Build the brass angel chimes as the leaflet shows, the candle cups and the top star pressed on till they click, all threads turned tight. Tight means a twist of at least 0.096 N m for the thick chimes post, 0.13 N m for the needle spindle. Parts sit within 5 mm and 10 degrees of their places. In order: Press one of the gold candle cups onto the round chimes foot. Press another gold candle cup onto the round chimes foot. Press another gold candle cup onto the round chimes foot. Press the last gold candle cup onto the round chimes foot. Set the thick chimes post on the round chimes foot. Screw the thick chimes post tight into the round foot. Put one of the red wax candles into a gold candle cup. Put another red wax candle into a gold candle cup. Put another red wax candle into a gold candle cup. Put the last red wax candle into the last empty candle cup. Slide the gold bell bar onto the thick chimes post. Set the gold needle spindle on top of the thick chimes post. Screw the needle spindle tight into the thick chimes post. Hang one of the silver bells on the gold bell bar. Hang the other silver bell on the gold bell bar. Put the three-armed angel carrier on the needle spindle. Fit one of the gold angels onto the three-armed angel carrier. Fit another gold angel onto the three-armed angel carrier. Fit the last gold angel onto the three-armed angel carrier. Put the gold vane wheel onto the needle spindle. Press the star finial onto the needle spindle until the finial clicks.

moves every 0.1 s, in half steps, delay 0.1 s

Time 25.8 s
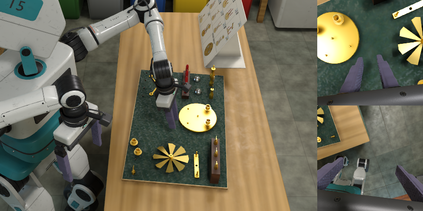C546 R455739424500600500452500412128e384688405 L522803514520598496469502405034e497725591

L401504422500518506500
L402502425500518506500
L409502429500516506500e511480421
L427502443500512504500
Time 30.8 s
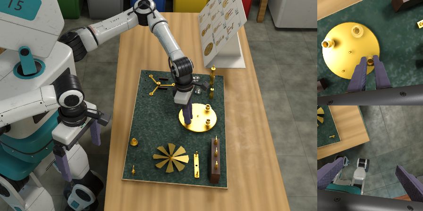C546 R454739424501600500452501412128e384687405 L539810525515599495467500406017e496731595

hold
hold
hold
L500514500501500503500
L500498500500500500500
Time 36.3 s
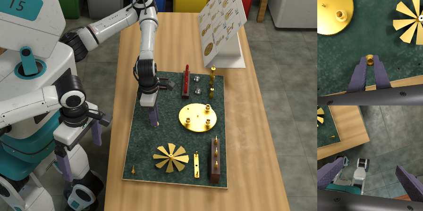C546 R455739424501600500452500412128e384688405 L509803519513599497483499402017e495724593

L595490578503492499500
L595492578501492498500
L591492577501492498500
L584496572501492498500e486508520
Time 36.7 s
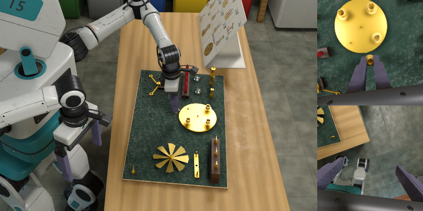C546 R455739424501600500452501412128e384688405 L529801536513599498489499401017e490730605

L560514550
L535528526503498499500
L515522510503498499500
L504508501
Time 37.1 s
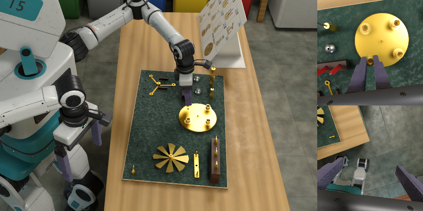C546 R455739424501600500452500412128e384688405 L541805545513599499492500400017e488732608

hold
hold
L501510498
L500520500
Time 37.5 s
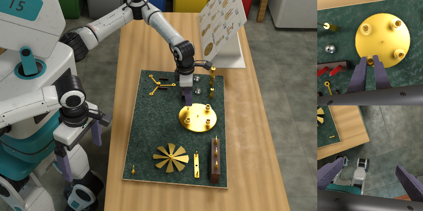C546 R455739424501600500452500412128e384688405 L541805545514599499492500400017e489733607

L500522500
L500520500498500499500
L500520500
L498524499
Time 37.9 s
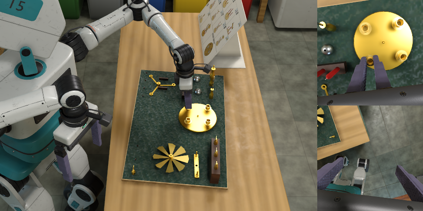C546 R455739424501600500452500412128e384688405 L541809545514599499492500400017e489734607

L498534499
L498542499
L497540501
hold
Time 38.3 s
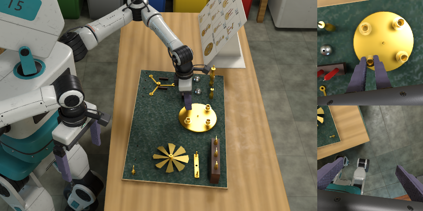C546 R454739424501600500452501412128e384688405 L541811545516599499492500400017e489735608

hold
L500514500499500502500
L500498500500500500500
L501496498
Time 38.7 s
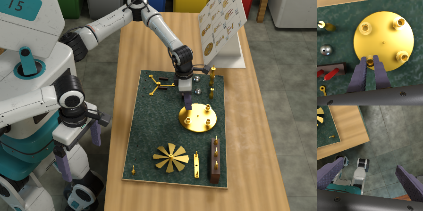C546 R455739424501600500452500412128e384688405 L541811545516599499492500400017e489735608

L501494498
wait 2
L501496498
L501500498500500500512
hold
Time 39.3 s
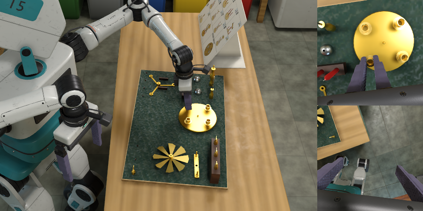C546 R455739424500600500452500412128e384688405 L541811545516599499492500400017e489735608

hold
hold
L499496502
L500474504
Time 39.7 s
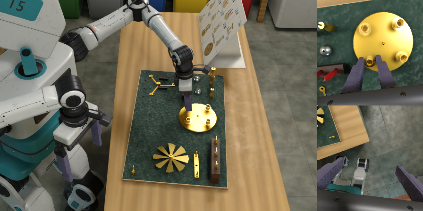C546 R455739424501600500452500412128e384688405 L541811545516599499492500400029e489735608

L505448508499498502511
L520428531499494504500
L538420557500490506500e492480504
L549422574501488509500e497478497
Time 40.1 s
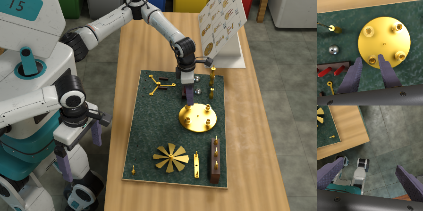C546 R455739424500600500452500412128e384688405 L543801548515599499494499400040e487733609

L553426580501488509500e504478489
L557440588500486511500e511482481
L560456591500484511500e517482472
L560476591501484509500e524486464
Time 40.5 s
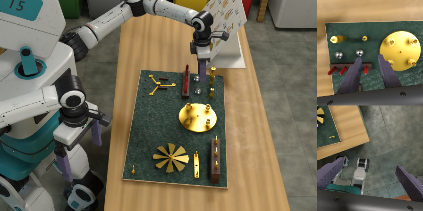C546 R455739424501600500452500412128e384688405 L555785565507600499504499400040e488729607

L559492588503484510500e532492450
L545514568504488508500e530502454
L529532541503494503500e519512473
L514530518e505508491
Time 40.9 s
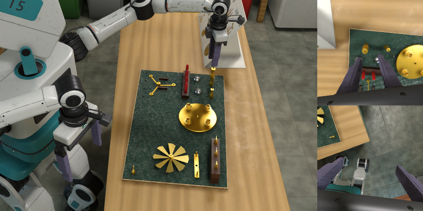C546 R455739424501600500452500412128e384688405 L566782583500600499515499401040e494727597

L506514507503498499500
hold
hold
L500528500501500498500
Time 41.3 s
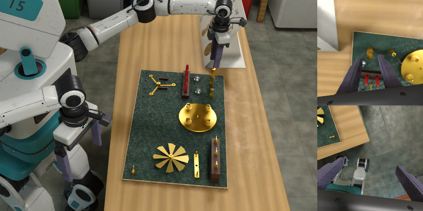C546 R455739424501600500452500412128e384688405 L568786585499600500517500401040e495728596

L500556500
L499574502
L500578500
L500566500
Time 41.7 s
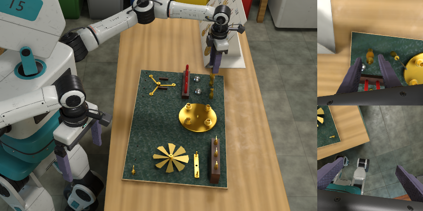C546 R455739424501600500452500412128e384688405 L568794585500600501517501401040e495732599

L500544500
L501522498
hold
L500500500
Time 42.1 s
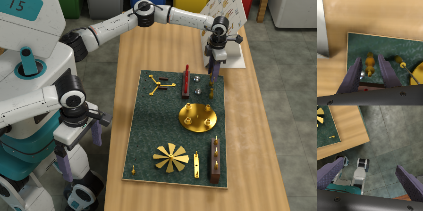C546 R455739424501600500452500412128e384688405 L568807585500600501517501401040e495736600

L500498500500500500460
hold
L500500500
hold
hold
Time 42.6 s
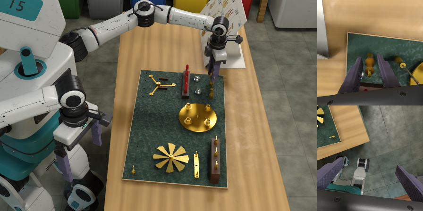C546 R455739424500600500452500412128e384688405 L568807585500600501517501401025e495736599

hold
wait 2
L498472499
L493442495500494500500
L477420476500474500500
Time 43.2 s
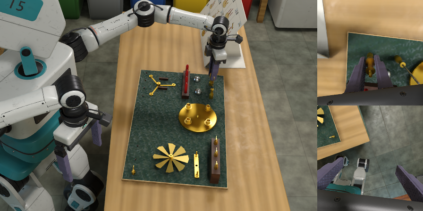C546 R455739424500600500452500412128e384688405 L568805585500600501517501401021e495735600

L457418456500452500500
L440446437500432500500
L433482428499420502500e478488526
L439504417499414502500
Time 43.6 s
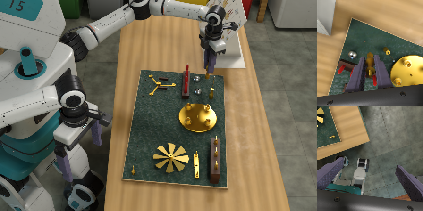C546 R455739424500600500452500412128e384688405 L560790577501600501548500412021e490730605

L450510411499412502500
L468510403499412502500
L484508396497410501500
L498510392497412501500
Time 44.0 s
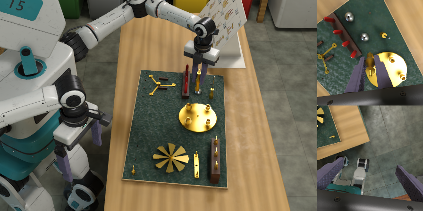C546 R455739424500600500452500412128e384688405 L549791558500600501591500459021e490728604

L505512397500416500500e533476429
L505524423500438500500e526484443
L504534455498464499500
L502528484498484499500
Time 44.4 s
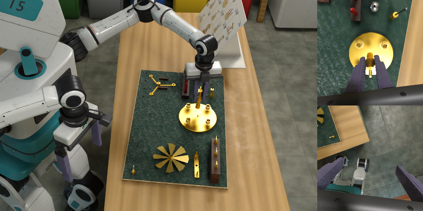C546 R455739424500600500452500412128e384688405 L549794537499600501599501516021e497724590

hold
hold
L500498500500500500500
hold
L502508501
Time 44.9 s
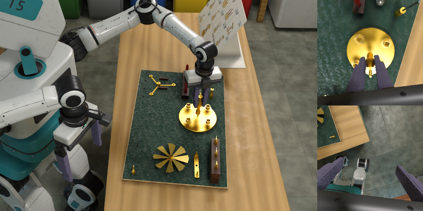C546 R455739424500600500452500412128e384687405 L549798535500600500597500523021e498725589

L502520501
L502524501
L502522501
L500514500
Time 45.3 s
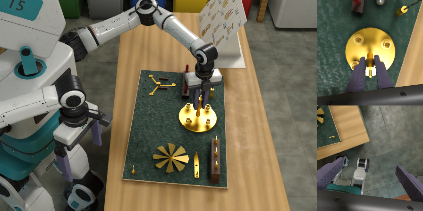C546 R455739424500600500452500412128e384687405 L550802535499600500597501523021e498726589

hold
hold
L503504499498546499500
L503504499498594499500
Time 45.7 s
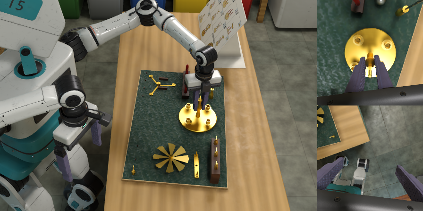C546 R455739424501600500452500412128e384687405 L549803535499600501597501523021e498727589

L503504499498612499500
L501504498498614499500
L500504500498614499500e502504501
L500504500499614502500
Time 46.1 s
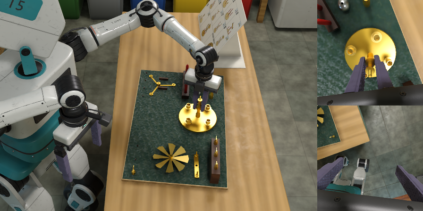C546 R455739424501600500452500412128e384687405 L550803535500600501587500450021e499729589

L500502500499614502500
L500502500499616502500
L500502500499614502500
L500502500499612502500e499504502
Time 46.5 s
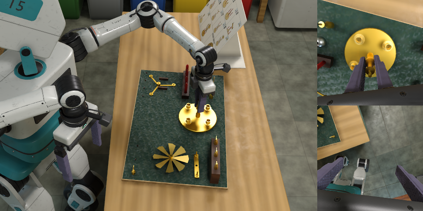C546 R455739424501600500452500412128e384688405 L550803535500600501519500402021e499730590

L499502502500614500500
L499502502500614500500
L499502502500612500500
L499502502500612500500e499500502
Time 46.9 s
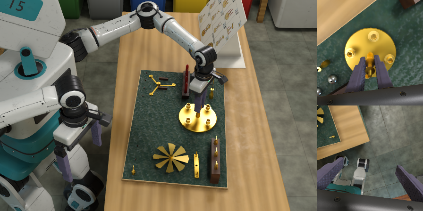C546 R455739424500600500452500412128e384688405 L550803535500600500439500421021e499732590

L499502502500614500500
L501502503500614500500
L501500503500614500500
L501500503500612500500
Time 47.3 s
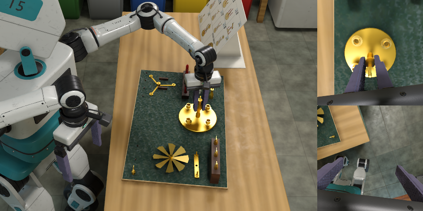C546 R455739424501600500452500412128e384688405 L549803535500600500401500483021e499732591

L501500503500612500500
L501500503500612500500e500500500
L501500503500614500500
L503500503500614500500
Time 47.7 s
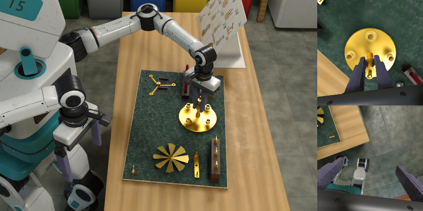C546 R455739424501600500452500412128e384688405 L549803535500600499429500571021e499734591

L504500501500612500500
L504500501500612500500
L504500501500612500500e501500498
L504500501500606500510
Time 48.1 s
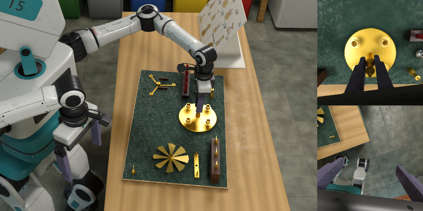C546 R455739424501600500452500412128e384688405 L549803535500600500496500600021e499735591

L502500501500570500500
L502500501500530500500
hold
hold
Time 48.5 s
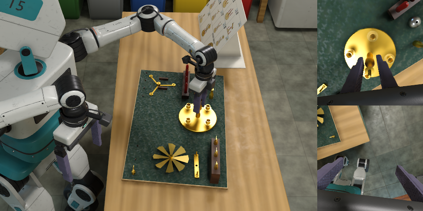C546 R455739424500600500452500412128e384688405 L550803535499600500556500583031e499735591

hold
hold
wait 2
L501500498500452500500
L501500498500404500500
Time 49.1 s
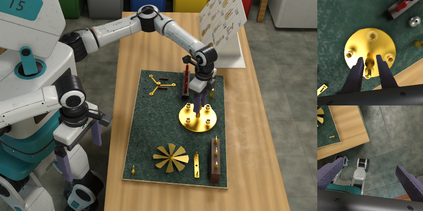C546 R455739424500600500452500412128e384688405 L549803535499600500557500582031e499735591

L500500500500384500500e497490501
L499500502500384500500
L500498500500384500500
L500500500500382500500
